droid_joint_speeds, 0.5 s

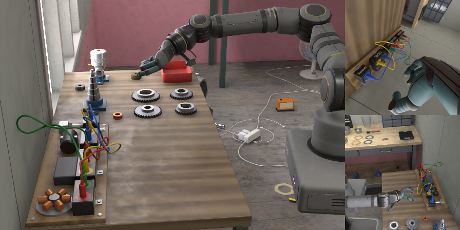R joints 86 68 87 97 -6 33 -141, 585 -102 168, 90 3 -44, -2 100 3, 25, tips 13 13 90, 13 66 91, 5 36 62. Torso joints 504. Camera 371 1163 645, 9 -90 -43, -100 -9 0

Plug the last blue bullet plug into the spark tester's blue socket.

done
